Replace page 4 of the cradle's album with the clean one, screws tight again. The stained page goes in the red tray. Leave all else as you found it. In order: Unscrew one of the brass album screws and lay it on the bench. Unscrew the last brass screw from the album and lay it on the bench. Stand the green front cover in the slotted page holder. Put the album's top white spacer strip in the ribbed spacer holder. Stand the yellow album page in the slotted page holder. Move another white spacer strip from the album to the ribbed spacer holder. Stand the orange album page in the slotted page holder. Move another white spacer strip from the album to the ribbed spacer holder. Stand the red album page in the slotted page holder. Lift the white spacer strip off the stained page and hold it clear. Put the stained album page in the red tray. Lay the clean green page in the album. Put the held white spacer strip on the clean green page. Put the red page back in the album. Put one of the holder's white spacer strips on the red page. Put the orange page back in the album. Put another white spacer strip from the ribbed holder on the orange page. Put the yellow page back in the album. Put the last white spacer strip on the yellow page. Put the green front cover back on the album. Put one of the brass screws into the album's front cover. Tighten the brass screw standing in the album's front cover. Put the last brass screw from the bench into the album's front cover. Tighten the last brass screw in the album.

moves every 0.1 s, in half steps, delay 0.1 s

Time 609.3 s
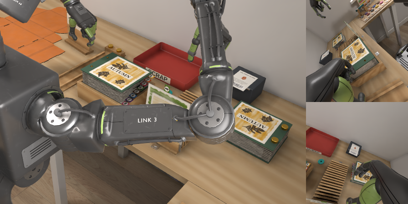C538 R538635482468595500580527554050t515513624i524577625m506581625r490540566l478539559e540622403 L449672551500600500420500560028t516482607i516424608m506456575r490460566l479461559e359631551

R451518544491548542500t500510500i500489500m500488500 Lt500496499i501504499m500500498r500500499l500500499
R449518542492548540500t500509500i500494500m500490500e498492544 Lt500497499i500505499m500500499r501500500l500501500
R449520542493548542500t500503500i500497500m500495500 Li500502498r500500501e499494498
R451518541493548542500t500503500m500497500 Li500503500m500500501r500500501l500500501
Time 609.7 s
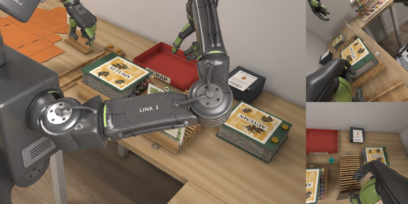C538 R528639491445583508582551526029t515524624i524567626m506568625r490540566l478539559e540621413 L449672551500600500420500560022t516479606i517428607m506456573r490460566l479461559e359631550

R450520540491546542500t500501500i500499500 L499498498t500498500
R451524538492544540500t500505499i499497499m500497499r500500499l501501499
R456530534494540536500t500501500i500499500m500499500r499500500l501500500 Lt500501500i500502499r500500499
R467538525495534528500t500502500i500501500 Lt501500500i500501500
